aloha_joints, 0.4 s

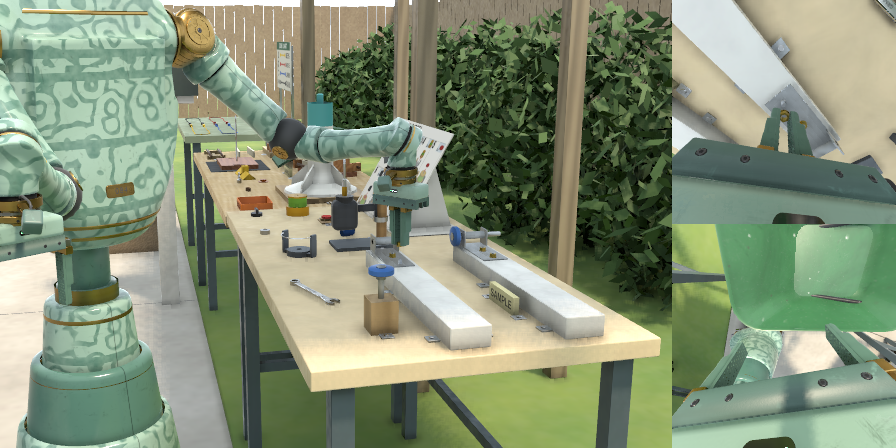R joints 34 -16 35 102 79 158 70, 429 -339 155, 0 0 -100, 0 -100 0, 110. L joints 21 40 -3 80 80 -121 130, 428 485 96, 0 1 -100, -100 -5 0, 12. Torso joints 427. Base. Camera 1473 -839 511, -66 72 -22, 73 68 0
[0.368, 0.698, -0.049, 1.390, 1.397, -2.112, 2.263, 0.11, 0.595, -0.277, 0.613, 1.773, 1.376, 2.751, 1.220, 1.00, 0.427, 0.000, 0.000, 0.000]

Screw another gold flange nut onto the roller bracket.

[0.374, 0.697, -0.038, 1.343, 1.370, -2.077, 2.293, 0.07, 0.596, -0.277, 0.613, 1.774, 1.376, 2.751, 1.219, 1.00, 0.427, 0.000, 0.000, 0.000]
